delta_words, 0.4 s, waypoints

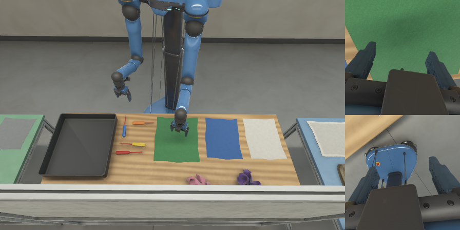R -364 1152 894, 0 100 0, -93 0 38, 94. L 58 1174 611, 0 100 0, -93 0 38, 94. Base. Camera 1278, 1 84 54, 100 -1 0

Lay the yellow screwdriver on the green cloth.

L right 0 B505503511
